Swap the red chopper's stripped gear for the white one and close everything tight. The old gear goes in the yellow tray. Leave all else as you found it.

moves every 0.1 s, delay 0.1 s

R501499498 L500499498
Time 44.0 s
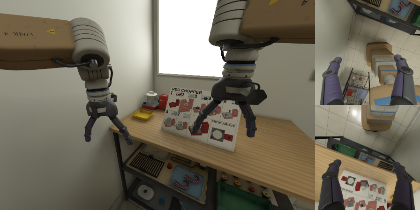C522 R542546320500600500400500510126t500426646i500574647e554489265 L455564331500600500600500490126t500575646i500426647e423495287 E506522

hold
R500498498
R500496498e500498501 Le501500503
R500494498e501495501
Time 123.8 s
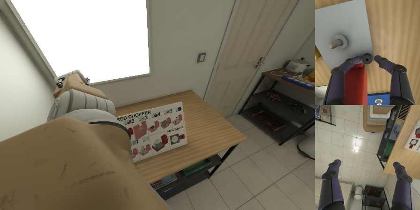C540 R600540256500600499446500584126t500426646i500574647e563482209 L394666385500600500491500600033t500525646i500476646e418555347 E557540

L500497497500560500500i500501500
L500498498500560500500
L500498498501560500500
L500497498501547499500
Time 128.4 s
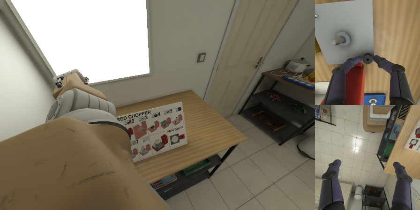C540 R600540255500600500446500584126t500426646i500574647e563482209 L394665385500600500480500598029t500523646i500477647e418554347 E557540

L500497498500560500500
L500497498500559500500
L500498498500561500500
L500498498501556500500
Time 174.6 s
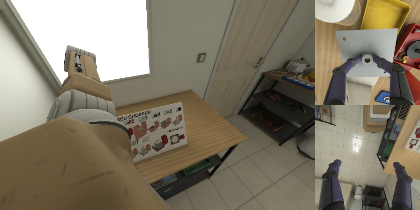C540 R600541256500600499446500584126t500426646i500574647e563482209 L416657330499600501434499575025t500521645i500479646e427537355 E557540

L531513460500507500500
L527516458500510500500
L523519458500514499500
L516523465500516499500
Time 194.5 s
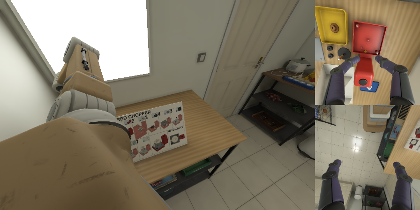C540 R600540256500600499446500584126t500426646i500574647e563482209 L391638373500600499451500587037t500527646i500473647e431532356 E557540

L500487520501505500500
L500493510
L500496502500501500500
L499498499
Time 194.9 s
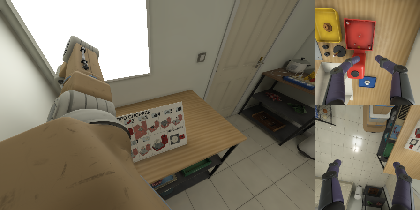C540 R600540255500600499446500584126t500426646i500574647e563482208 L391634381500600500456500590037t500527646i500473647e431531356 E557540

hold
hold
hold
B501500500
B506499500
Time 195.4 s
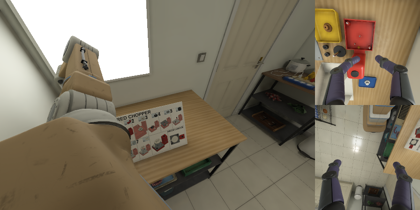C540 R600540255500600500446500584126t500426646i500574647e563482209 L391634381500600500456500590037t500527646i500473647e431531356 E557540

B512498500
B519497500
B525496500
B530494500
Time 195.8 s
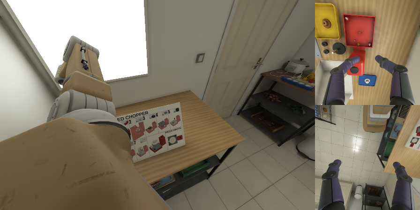C540 R601540256500600500446500584126t500426646i500574647e562482209 L392634381500600500456500590037t500527646i500473647e431531356 E557540

B536493500
B540493500
B544493500
B546492499
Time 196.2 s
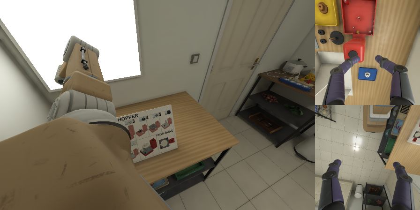C540 R601540256500600500446500584126t500426646i500574647e561482208 L391634381500600500456500590037t500527646i500473647e429531355 E557540

B548492499
B548492500
B548491500
B547491500
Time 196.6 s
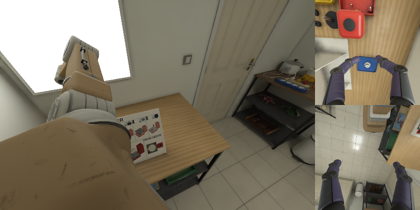C540 R600540255500600499446500584126t500426646i500574647e560482208 L391634381500600500456500590037t500527646i500473647e428531355 E557540

B545492500
B542493500
B538494500
B534494500
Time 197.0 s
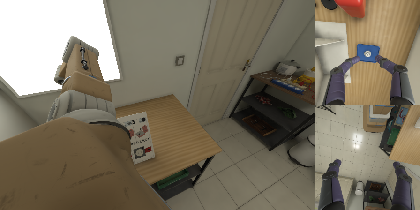C540 R600540255500600499446500584126t500426646i500574647e560482207 L391634381500600500456500590037t500527646i500473647e428531355 E557540

B529495500
B522496499
B516497499
B510499500
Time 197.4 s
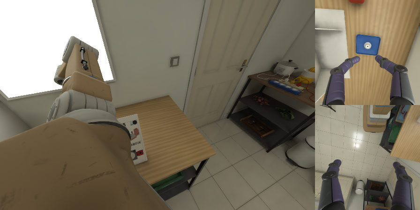C540 R600540255500600499446500584126t500426646i500574647e561482208 L390634381500600500456500590037t500527646i500473647e429531355 E557540

hold
hold
hold
hold
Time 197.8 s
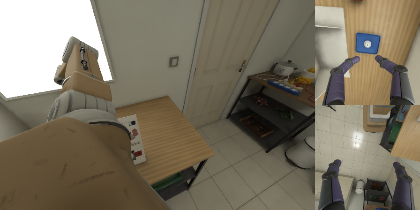C540 R600540255500600499446500584126t500426646i500574647e562482208 L391634381500600500456500590037t500527646i500473647e430531355 E557540

hold
hold
hold
hold
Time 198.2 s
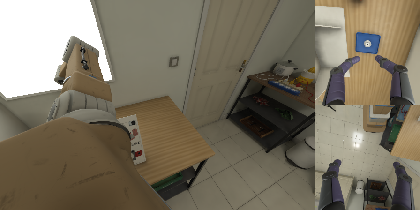C540 R600540255500600499446500584126t500426646i500574647e562482209 L391634381500600500456500590037t500527646i500473647e430531356 E557540

hold
hold
L500510498
L500524498
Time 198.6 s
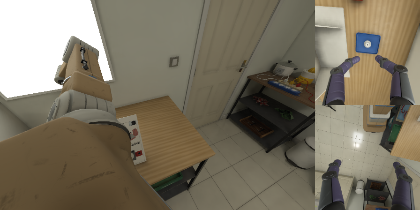C540 R600540255500600499446500584126t500426646i500574647e563482209 L391634381500600500456500590037t500527646i500473647e431531356 E557540

L500536499
L500541499
L500543498
L501540498501500500500
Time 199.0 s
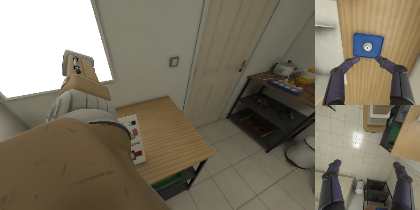C540 R600540256500600500446500584126t500426646i500574647e563482209 L391650381500600499456501590037t500527646i500473647e425540354 E557540

L501532498
L501522498
L500511499
L500504498
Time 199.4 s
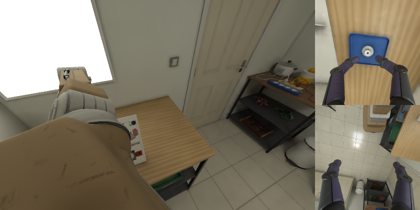C540 R600540255500600500446500584126t500426646i500574647e563482209 L392663381501600499456501590037t500527646i500473647e419551349 E557540

hold
hold
hold
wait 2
L501497498
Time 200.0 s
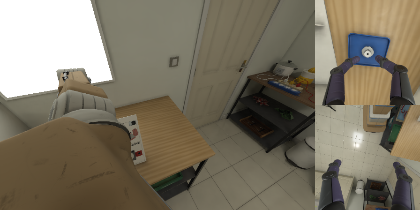C540 R600540255500600499446500584126t500426646i500574647e563482209 L391664381500600500456500590037t500527646i500473647e419552349 E557540

hold
L500497498
hold
hold
L500506499
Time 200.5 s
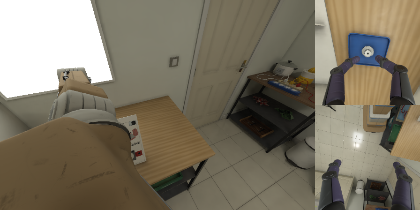C540 R600540255500600499446500584126t500426646i500574647e563482209 L392664381500600500456500590037t500527646i500473647e419551349 E557540

L501514499
L501515499
L500512499
L500510498
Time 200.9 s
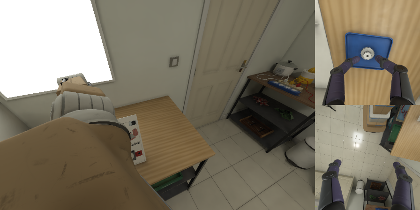C540 R600540256500600500446500584126t500426646i500574647e563482209 L392670382501600500456501590037t500527646i500473647e418557347 E557540

L501509497
L501505498
hold
hold
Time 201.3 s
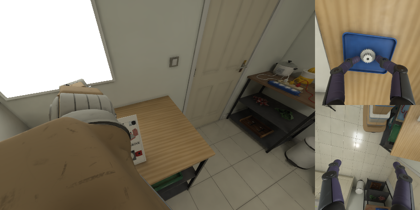C540 R600540255500600500446500584126t500426646i500574647e563482209 L392673381500600500456500590037t500527646i500473647e419563345 E557540

hold
Lt500495500i500505500
hold
Lt500495500i500505500
Lt500495500i500505500
Lt500495500i500505500
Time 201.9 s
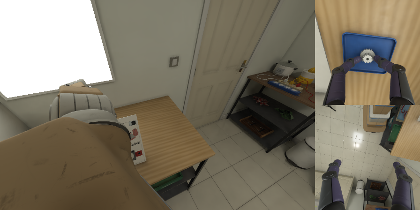C540 R600540256500600499446500584126t500426646i500574647e563482209 L392673381500600500456500590028t500522646i500478647e419563345 E557540

Lt500495500i500505500
Lt500495500i500505500
Lt500495500i500505500
Lt500497499i500504499
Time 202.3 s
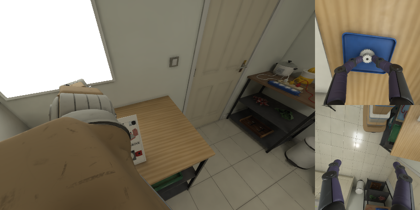C540 R600540256500600499446500584126t500426646i500574647e563482209 L392673381500600500456500590018t500517646i500483647e419563345 E557540

Lt500493497i500511495
Lt500489495i500518492
Li500518492
Lt500488495i500518493
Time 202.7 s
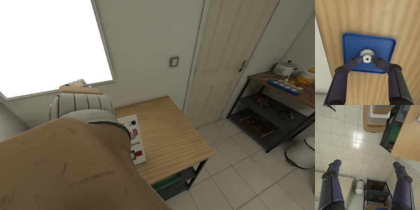C540 R600540256500600499446500584126t500426646i500574647e563482209 L392673381500600500456500590015t500516646i500484646e419563345 E557540

hold
Lt500488495
hold
hold
L499491498
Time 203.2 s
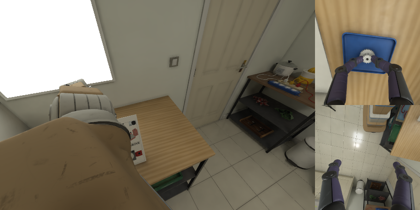C540 R600540256500600499446500584126t500426646i500574647e563482209 L392673381500600500456500590014t500515646i500484646e419563345 E557540

L499482498
L499470498
L499462497500499500500
L500463496
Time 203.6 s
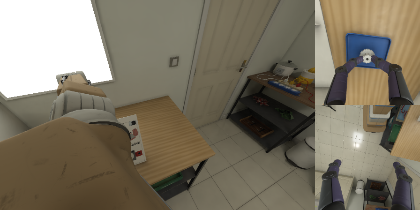C540 R600540255500600499446500584126t500426646i500574647e563482209 L392665382500600500456500590014t500515646i500484646e418555347 E557540

L500467495500499499500
L499471496500498499500
L498470496500498499500
L497461495500498499500
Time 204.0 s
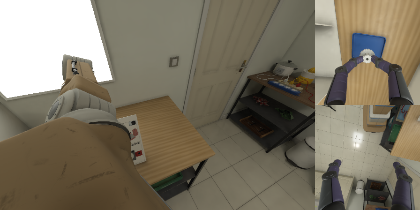C540 R600540256500600499446500584126t500426646i500574647e563482209 L391652381499600501454499589014t500515646i500484646e424543353 E557540

L497454494500497499500
L497458495499497499500
L498470496499498499500e505485501
L498483497
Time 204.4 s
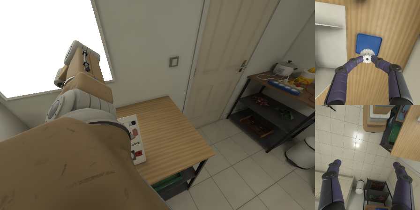C540 R600540255500600499446500584126t500426646i500574647e563482209 L390636379500600500451500587014t500515646i500484646e430534356 E557540

L499491498
hold
hold
hold
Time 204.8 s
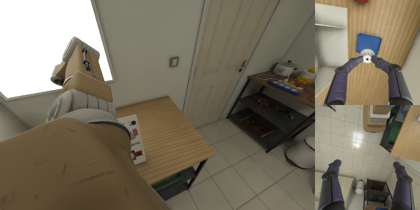C540 R600540256500600499446500584126t500426646i500574647e563482209 L390633379500600500450500587014t500515646i500484646e431532356 E557540

hold
hold
L500499498
hold
L500499498
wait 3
B494501500
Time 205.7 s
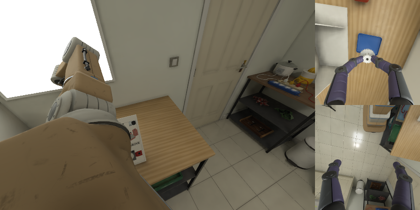C540 R600540255500600499446500584126t500426646i500574647e563482209 L390633379500600500450500587014t500515646i500484646e431532356 E557540

B483503500
B471505500
B461507500
B451509500
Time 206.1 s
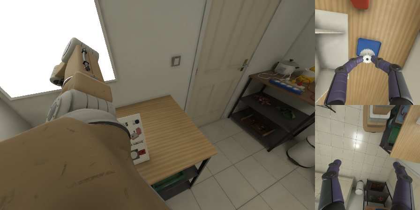C540 R599540255500600499446500584126t500426646i500574647e562482208 L389633378500600500450500587014t500515646i500484646e430532356 E557540

B443511500
B439512500
B435512500
B433512501
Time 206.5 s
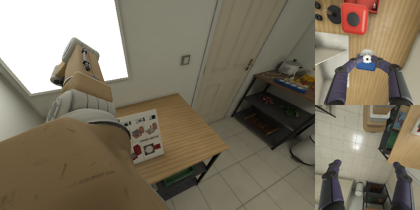C540 R600540255500600499446500584126t500426646i500574647e565482209 L390633379500600500450500587014t500515646i500484646e433532357 E557540

B436511501
B440511500
B446510500
B456508500
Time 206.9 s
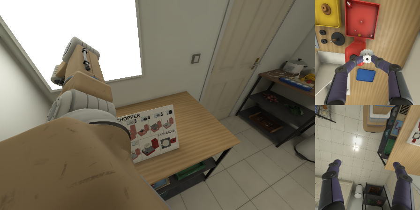C540 R600540256500600500446500584126t500426646i500574647e566482210 L390633379501600500450500587014t500515646i500484646e434532357 E557540

B466506500
B478504500
B489502500
hold
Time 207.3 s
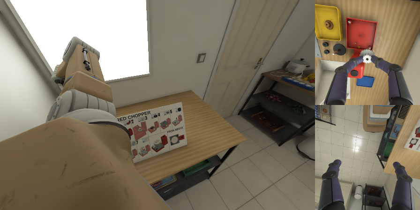C540 R601540255500600500446500584126t500426646i500574647e565482209 L391633379501600500450500587014t500515646i500484646e433531357 E557540

hold
hold
hold
hold
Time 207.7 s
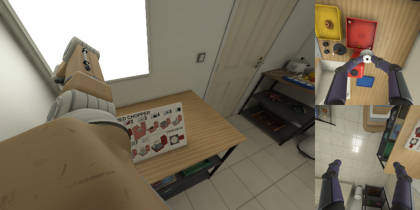C540 R600541256500600499446500584126t500426646i500574647e562482209 L390633379500600500450500587014t500515646i500484646e430531356 E557540

hold
hold
hold
L503509491
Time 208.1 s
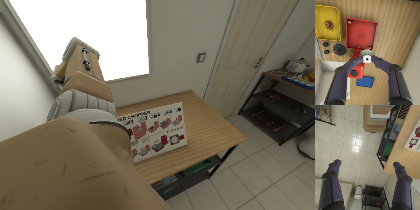C540 R600540255500600500446500584126t500426646i500574647e563482209 L390633379500600500450500587014t500515646i500484646e431532356 E557540

L506520484500499500500
L508530478500498500500
L510535475
L510538474500498501500
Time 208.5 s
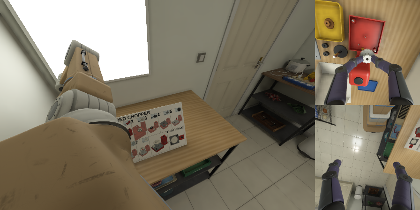C540 R600540255500600499446500584126t500426646i500574647e563482209 L393644372501600500449501586014t500515646i500484646e430534356 E557540

L509538478
L507537484
R499499498 L504532491
L501521496
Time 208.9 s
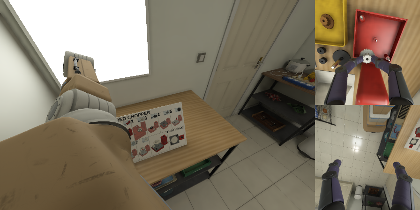C540 R600540256500600500446500584126t500426646i500574647e563482209 L396660365500600500448501585014t500515646i500484646e425541354 E557540

L500509498
L500502498
hold
hold
